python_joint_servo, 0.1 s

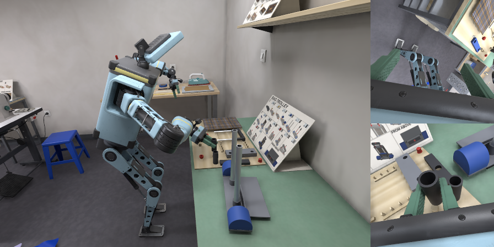R joints 90 52 -101 133 -1 -103 -71, 480 -281 876, 80 -38 -46, -43 -90 1, 27. L joints 70 122 -70 117 -37 58 -4, 276 481 957, 20 -55 -81, 29 -76 58, 110. Torso joints 418. Base. Camera 333 -1171 1403, 0 91 -40, 100 -3 -7
right.servo_j([1.568, 0.909, -1.760, 2.313, -0.026, -1.794, -1.235])
right.gripper.move(0.027)
left.servo_j([1.217, 2.124, -1.226, 2.045, -0.644, 1.011, -0.071])
left.gripper.move(0.110)
torso.move(0.418)
base.move(0.000, 0.000, 0.000)

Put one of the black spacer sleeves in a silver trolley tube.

right.servo_j([1.662, 1.002, -1.709, 2.400, 0.062, -1.806, -1.340])
right.gripper.move(0.000)
